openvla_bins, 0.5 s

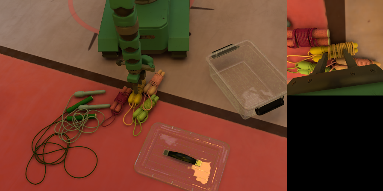R -27 -42 1673, 10 62 78, 28 -77 58, 50. Camera 1364, -10 -58 -81

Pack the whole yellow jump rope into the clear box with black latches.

128 128 128 127 128 128 92
